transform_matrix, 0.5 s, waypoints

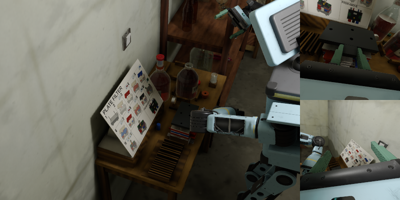R 393 -169 578, 47 88 -7, 81 -40 43, 110. L 406 30 131, 92 6 -39, 7 -100 0, 35. Base. Camera 67 1290 1544, 31 -64 -71, -90 -44 0
right matrix: -0.350 0.812 0.466 0.393 0.257 -0.395 0.882 -0.169 0.901 0.429 -0.071 0.578; gripper: 0.110
left matrix: 0.384 0.070 0.921 0.406 0.029 -0.998 0.063 0.030 0.923 0.003 -0.385 0.131; gripper: 0.035
base: 0.000 0.000 0.000

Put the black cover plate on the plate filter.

left matrix: 0.354 0.070 0.933 0.403 0.001 -0.997 0.074 0.029 0.935 -0.025 -0.353 0.121; gripper: 0.025
